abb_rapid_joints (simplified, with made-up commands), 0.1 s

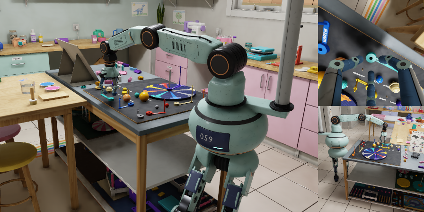R joints 96 76 36 9 69 10, -116 -702 820, -1 0 -100, -33 -94 0, 42, tips 0 -29 146, 25 15 146, -25 15 146. Torso joints 260. Base. Camera 1093 449 1331, -78 -53 -34, -57 82 2
MoveAbsJ [96.4,76.4,36.0,8.7,68.9,9.6], v10, fine, tool0;
g_MoveTo 42.1;
Set_thumb [0.0,-29.1,146.4];
Set_index [24.9,14.9,146.4];
Set_middle [-25.1,14.6,146.4];
Set_torso [260.1];
Set_base [0.0,0.0,0.0];

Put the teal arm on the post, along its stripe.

MoveAbsJ [96.3,76.7,35.9,8.7,68.8,9.6], v20, fine, tool0;
g_MoveTo 42.2;
Set_thumb [0.0,-29.2,146.4];
Set_index [24.7,14.9,146.3];
Set_middle [-25.0,15.0,146.4];
Set_base [0.2,0.0,0.0];
